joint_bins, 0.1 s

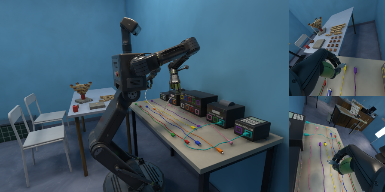R joints 109 11 -117 104 -64 102 33, 360 -119 189, 12 -13 -98, -59 -81 3, 6, tips 14 36 124, 25 57 126, 7 57 125, -10 43 56, -22 42 51. L joints 107 55 -122 127 -91 109 21, 321 339 164, 14 14 -98, 61 -79 -2, 6, tips 15 -37 124, 23 -59 126, 6 -57 124, -10 -43 56, -22 -41 51. Torso joints 428. Base. Camera -278 -1049 444, 35 91 -24, 93 -37 -5

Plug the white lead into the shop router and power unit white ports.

129 119 131 127 127 129 121 0 128 128 128 128 128 128 128 128 128 128 128 128 128 128 128 123 125 123 133 116 126 124 0 128 128 128 128 128 128 128 128 128 128 128 128 128 128 128 126 128 128 128
